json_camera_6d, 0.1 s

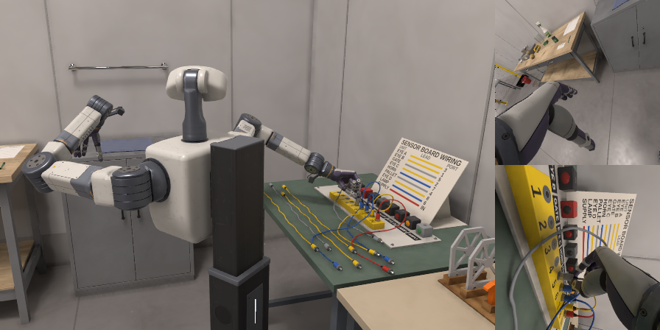R 457 129 1783, 47 79 -40, 84 -25 49, 0, tips 13 38 124, 16 58 126, 6 43 71, -10 41 63, -21 39 57. L -592 -34 1612, 0 96 29, 80 17 -57, 96, tips 15 12 123, 21 -106 124, 4 -106 125, -13 -107 122, -28 -104 102. Base. Camera 710, 0 -96 -29
{"right": {"position": [0.457, 0.129, 1.783], "rotation": [-0.285, 0.564, 0.775, 0.835, -0.251, 0.490], "gripper": 0.000, "thumb": [0.013, 0.038, 0.124], "index": [0.016, 0.058, 0.126], "middle": [0.006, 0.043, 0.071], "ring": [-0.010, 0.041, 0.063], "little": [-0.021, 0.039, 0.057]}, "left": {"position": [-0.592, -0.034, 1.612], "rotation": [0.594, -0.231, 0.771, 0.805, 0.172, -0.569], "gripper": 0.096, "thumb": [0.015, 0.012, 0.123], "index": [0.021, -0.106, 0.124], "middle": [0.004, -0.106, 0.125], "ring": [-0.013, -0.107, 0.122], "little": [-0.028, -0.104, 0.102]}, "base": [0.000, 0.000, 0.000]}

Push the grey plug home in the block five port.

{"right": {"position": [0.457, 0.125, 1.779], "rotation": [-0.289, 0.563, 0.775, 0.836, -0.245, 0.490], "gripper": 0.012, "thumb": [0.015, 0.027, 0.125], "index": [0.015, 0.066, 0.126], "middle": [0.006, 0.043, 0.074], "ring": [-0.010, 0.041, 0.065], "little": [-0.021, 0.039, 0.058]}, "left": {"position": [-0.592, -0.035, 1.613], "rotation": [0.594, -0.230, 0.771, 0.804, 0.172, -0.569], "gripper": 0.096, "thumb": [0.015, 0.012, 0.123], "index": [0.021, -0.106, 0.124], "middle": [0.004, -0.106, 0.125], "ring": [-0.013, -0.107, 0.122], "little": [-0.028, -0.104, 0.102]}, "base": [0.000, 0.000, 0.000]}
